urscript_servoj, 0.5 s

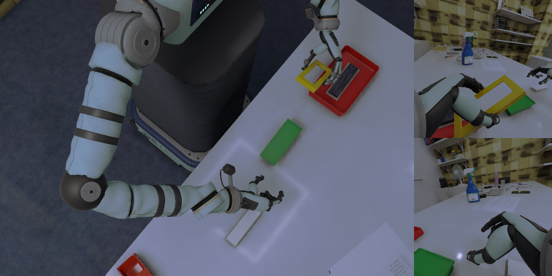R joints 39 75 -70 107 56 4 73, 448 -211 91, 0 79 -61, 100 0 0, 32, tips 13 9 104, 13 70 105, 6 37 62. L joints 3 47 -30 132 44 -45 83, 357 95 129, 1 -79 -62, -100 0 0, 53, tips 13 -7 104, 17 -73 105, 4 -73 105. Torso joints 266. Base. Camera 460 -493 1243, -18 23 -96, 77 64 1
servoj([0.6755, 1.3079, -1.2243, 1.8591, 0.9782, 0.0647, 1.2672]) # right
rq_move(154) # right
set_thumb([0.013, 0.009, 0.104]) # right
set_index([0.013, 0.070, 0.105]) # right
set_middle([0.006, 0.037, 0.062]) # right
servoj([0.0605, 0.8151, -0.5280, 2.3073, 0.7672, -0.7872, 1.4454]) # left
rq_move(86) # left
set_thumb([0.013, -0.007, 0.104]) # left
set_index([0.017, -0.073, 0.105]) # left
set_middle([0.004, -0.073, 0.105]) # left
set_torso([0.266])
set_base([0.000, 0.000, 0.0000])

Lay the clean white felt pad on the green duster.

servoj([0.9343, 1.3729, -1.6921, 1.5693, 0.6138, 0.5667, 1.4823]) # right
rq_move(153) # right
servoj([0.0621, 0.8186, -0.5242, 2.3143, 0.7711, -0.7929, 1.4508]) # left
rq_move(135) # left
set_thumb([0.013, -0.020, 0.103]) # left
set_index([0.017, -0.065, 0.105]) # left
set_middle([0.003, -0.067, 0.104]) # left
set_torso([0.265])
